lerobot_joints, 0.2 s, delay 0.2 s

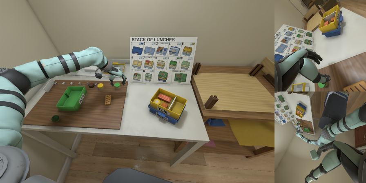R joints 141 135 -76 81 -60 152 -66, 139 -452 630, 38 83 41, -28 53 -80, 81, tips 13 -10 103, 18 89 104, 3 90 105. L joints 67 69 -63 88 115 -65 -8, 547 274 120, -7 13 -99, -57 81 14, 47, tips 13 -11 105, 20 -72 106, 5 -69 105. Torso joints 248. Base. Head 16 42. Camera 134 22 572, 63 21 -75, 28 -96 -3
{"right_j1.pos": 141.2, "right_j2.pos": 135.3, "right_j3.pos": -75.7, "right_j4.pos": 80.9, "right_j5.pos": -60.3, "right_j6.pos": 151.9, "right_j7.pos": -66.4, "right_grip.pos": 100, "right_thumb_x.pos": 12.6, "right_thumb_y.pos": -10.4, "right_thumb_z.pos": 103.3, "right_index_x.pos": 17.8, "right_index_y.pos": 89.0, "right_index_z.pos": 104.3, "right_middle_x.pos": 3.4, "right_middle_y.pos": 89.6, "right_middle_z.pos": 105.3, "left_j1.pos": 66.7, "left_j2.pos": 69.1, "left_j3.pos": -62.9, "left_j4.pos": 88.4, "left_j5.pos": 115.3, "left_j6.pos": -65.3, "left_j7.pos": -8.2, "left_grip.pos": 59, "left_thumb_x.pos": 12.7, "left_thumb_y.pos": -11.0, "left_thumb_z.pos": 104.5, "left_index_x.pos": 19.8, "left_index_y.pos": -72.3, "left_index_z.pos": 105.7, "left_middle_x.pos": 5.4, "left_middle_y.pos": -69.2, "left_middle_z.pos": 105.3, "t1.pos": 247.8, "forward.pos": 0.0, "left.pos": 0.0, "turn_left.pos": 0.0, "pan.pos": 16.1, "tilt.pos": 41.7}

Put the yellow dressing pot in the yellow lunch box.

{"right_j1.pos": 141.2, "right_j2.pos": 135.3, "right_j3.pos": -75.7, "right_j4.pos": 80.9, "right_j5.pos": -60.2, "right_j6.pos": 151.9, "right_j7.pos": -66.3, "right_grip.pos": 100, "right_thumb_x.pos": 12.6, "right_thumb_y.pos": -10.3, "right_thumb_z.pos": 103.3, "right_index_x.pos": 17.8, "right_index_y.pos": 89.0, "right_index_z.pos": 104.3, "right_middle_x.pos": 3.4, "right_middle_y.pos": 89.6, "right_middle_z.pos": 105.3, "left_j1.pos": 56.9, "left_j2.pos": 71.1, "left_j3.pos": -54.9, "left_j4.pos": 73.2, "left_j5.pos": 127.4, "left_j6.pos": -64.3, "left_j7.pos": -30.2, "left_grip.pos": 62, "left_thumb_x.pos": 12.6, "left_thumb_y.pos": -8.0, "left_thumb_z.pos": 104.5, "left_index_x.pos": 19.8, "left_index_y.pos": -70.3, "left_index_z.pos": 105.7, "left_middle_x.pos": 5.4, "left_middle_y.pos": -70.2, "left_middle_z.pos": 105.3, "t1.pos": 247.7, "forward.pos": 0.0, "left.pos": -0.1, "turn_left.pos": 0.0, "pan.pos": 16.0, "tilt.pos": 41.6}
